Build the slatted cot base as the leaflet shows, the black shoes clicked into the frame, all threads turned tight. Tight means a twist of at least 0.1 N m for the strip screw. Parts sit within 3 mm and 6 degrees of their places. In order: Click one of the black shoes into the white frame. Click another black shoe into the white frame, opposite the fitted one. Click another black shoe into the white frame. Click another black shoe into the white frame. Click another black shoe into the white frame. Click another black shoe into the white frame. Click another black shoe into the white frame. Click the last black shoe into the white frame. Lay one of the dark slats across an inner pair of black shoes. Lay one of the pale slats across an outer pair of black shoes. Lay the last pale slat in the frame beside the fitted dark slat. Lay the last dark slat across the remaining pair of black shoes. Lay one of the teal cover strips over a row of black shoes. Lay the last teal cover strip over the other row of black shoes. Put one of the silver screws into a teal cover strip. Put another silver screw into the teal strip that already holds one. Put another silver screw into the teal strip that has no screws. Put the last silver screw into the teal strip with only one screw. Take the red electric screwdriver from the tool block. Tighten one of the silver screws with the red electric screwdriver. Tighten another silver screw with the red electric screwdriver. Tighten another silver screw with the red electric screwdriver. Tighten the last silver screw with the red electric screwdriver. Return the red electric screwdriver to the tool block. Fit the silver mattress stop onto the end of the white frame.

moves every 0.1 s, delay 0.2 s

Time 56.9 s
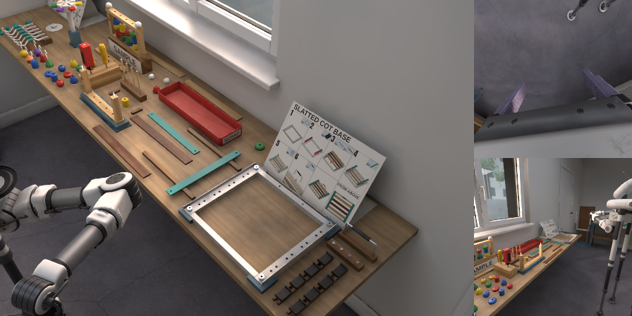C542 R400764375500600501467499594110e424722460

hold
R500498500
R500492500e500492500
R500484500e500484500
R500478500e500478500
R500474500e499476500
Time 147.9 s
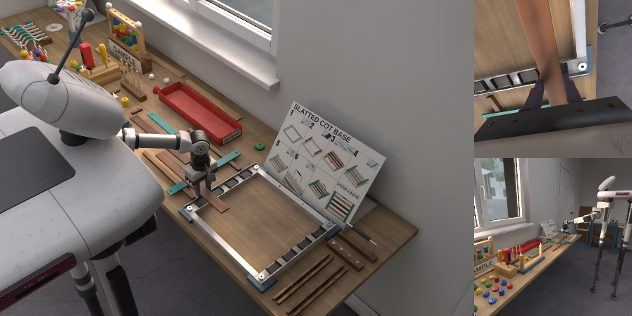C542 R473809537501600498426500433037e389726514

R548498464501500500500e540508517
R548498465e545508516
R548499464500501500500e548508514
R548499464500501500500e551509511
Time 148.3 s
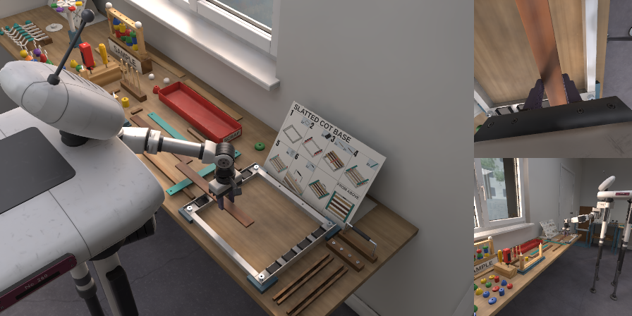C542 R492808523501600499426500433037e401728520

R547498465
R544498468501500500500
R538499471
R528499479
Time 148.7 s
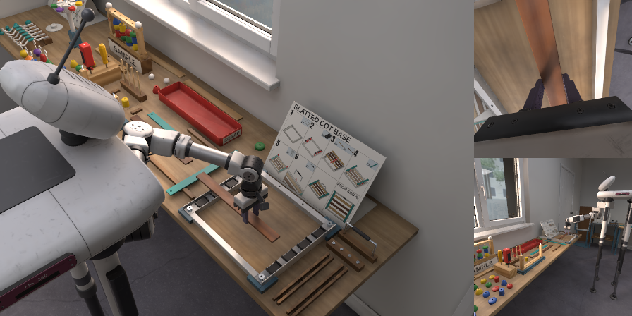C542 R513808508500600500425500433037e422731525

R518499487
R508499494
R502499498
hold
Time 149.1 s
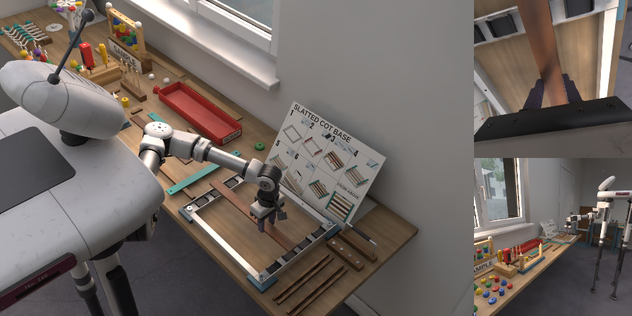C542 R524807500500600500425500433037e438732526

hold
R499504500499500503500
R499508501497500506500
R499511501496501508500
R498512501495501509500
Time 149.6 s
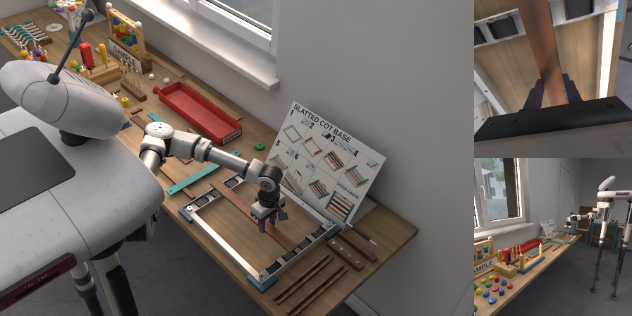C542 R523808500499600499425499433037e439733526

R498510500496500508500
R499508500498500505500
R500508500
R501509500
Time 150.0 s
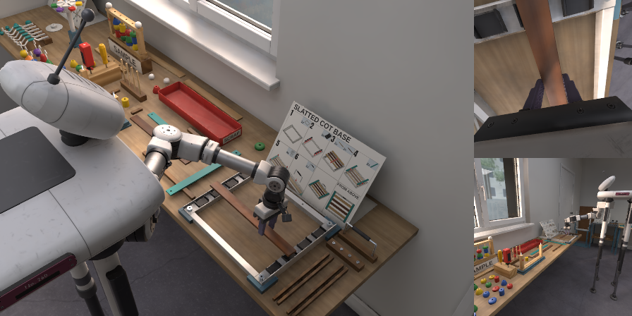C542 R523813500487599492426485434037e445735525

R502507498500500500500
R503505497499500500500
R502504498
R501503498498499499500
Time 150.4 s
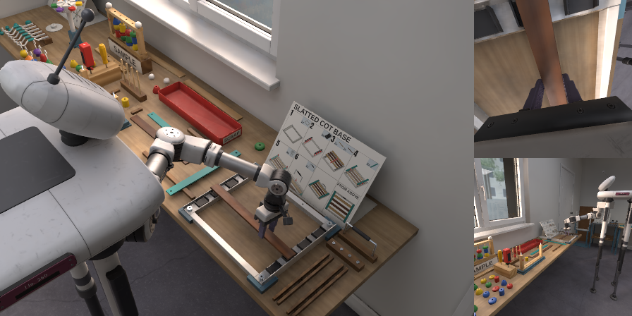C542 R523816500485599492426483435037e446736524

R501503499498499498500
R502502500
R503501502
R504501503500500497500
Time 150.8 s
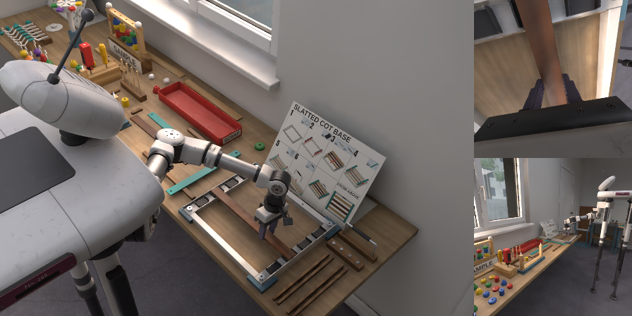C542 R523818500486598490426483434037e446738524

R503502503504500494500
R501503502507500491500e486503501
R501505501507500491500
R500505500505500493500
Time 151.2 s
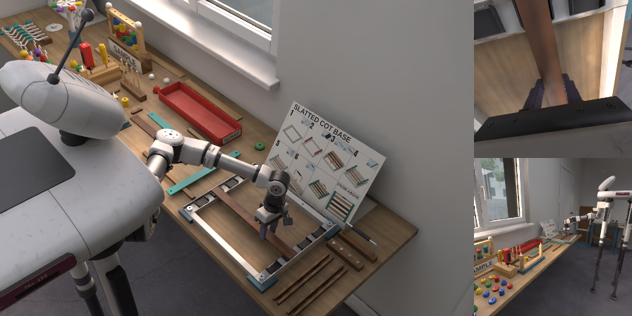C542 R524818500490599492426487434037e445738524

R500504500503500496500
R499505499
hold
hold
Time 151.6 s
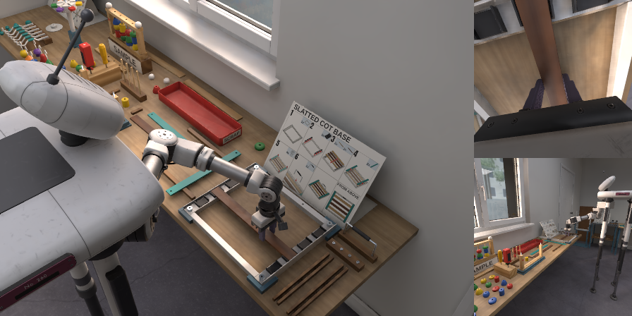C542 R524819501500600501425500434037e440739524

R499503500
R499502500499500500517
R499501500
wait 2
R500498500
R500488500
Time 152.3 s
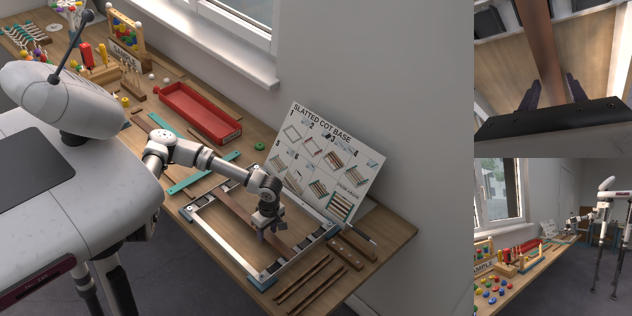C542 R524819501500600500425500434054e440739524

R499478502501497500500
R494478513505485501500
R489484525509473501508
R486488531512466500500
